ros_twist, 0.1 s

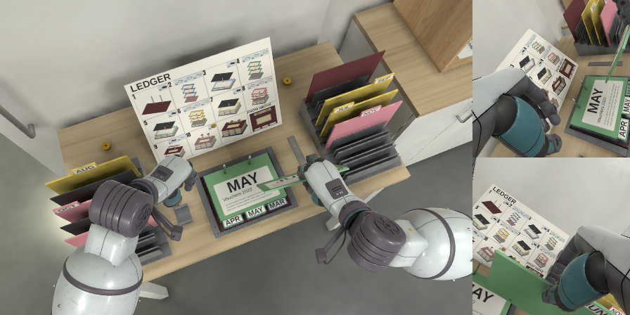R 754 -134 249, 42 -1 -91, 91 1 42, 0, tips 21 48 154, 28 67 154, 5 67 153. L 833 159 257, 0 0 -100, -73 68 0, 13, tips 21 -41 153, 33 -75 154, 9 -75 155. Base. Camera 539 124 1114, 35 -13 -93, -36 -93 -1

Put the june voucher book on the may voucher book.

right_twist: {linear: {x: -0.026, y: 0.071, z: -0.039}, angular: {x: 0.00, y: -0.70, z: 0.07}}
right_gripper: {position: 0.000}
right_thumb: {thumb_x: 0.000, thumb_y: 0.000, thumb_z: 0.000}
right_index: {index_x: 0.000, index_y: 0.000, index_z: 0.000}
right_middle: {middle_x: 0.000, middle_y: 0.000, middle_z: 0.000}
left_twist: {linear: {x: 0.000, y: 0.000, z: 0.000}, angular: {x: 0.00, y: 0.00, z: 0.00}}
left_gripper: {position: 0.014}
left_thumb: {thumb_x: 0.000, thumb_y: 0.000, thumb_z: 0.000}
left_index: {index_x: 0.000, index_y: 0.000, index_z: 0.000}
left_middle: {middle_x: 0.000, middle_y: 0.000, middle_z: 0.000}
cmd_vel: {linear: {x: 0.000, y: 0.000}, angular: {z: 0.00}}
